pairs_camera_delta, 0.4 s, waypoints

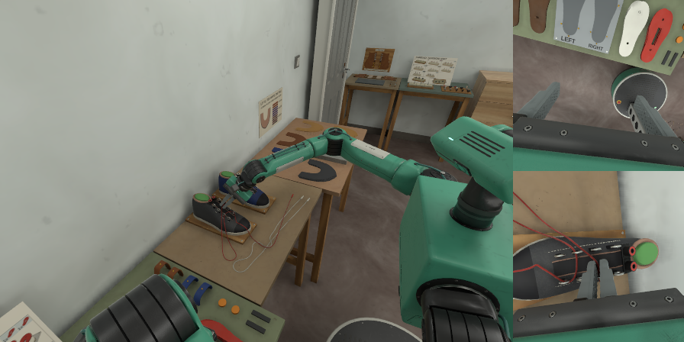R -135 139 1084, -63 66 41, -73 -68 -4, 5. L -94 315 344, 2 84 54, 40 -50 76, 110. Base. Camera 817, -2 -84 -54

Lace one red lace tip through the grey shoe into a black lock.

R: position x=-3 y=+3 z=+3 rotation rx=+10.6 ry=+10.1 rz=+0.0 grip=-5 | L: position x=+0 y=+0 z=+0 rotation rx=+0.0 ry=+0.0 rz=+0.1 | base forward=+0 left=+0 turn_left=+0.0
